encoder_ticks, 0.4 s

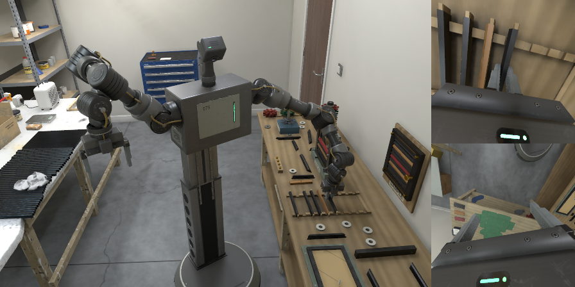R joints -5 140 7 97 -81 49 107, 379 -537 1450, 0 0 -100, 0 100 0, 110. L joints 41 58 -83 70 -59 -15 69, 337 556 816, -18 10 -98, 49 87 0, 13. Torso joints 938. Base. Camera 1284 -655 2001, -76 42 -49, 50 86 -5
1987,3641,2126,3150,1132,2607,3263,110,2513,2710,1100,2848,1379,1876,2838,13,938,0,0,2048

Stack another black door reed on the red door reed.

1985,3642,2126,3149,1132,2607,3264,110,2531,2744,1114,2910,1338,1867,2866,0,938,0,0,2048
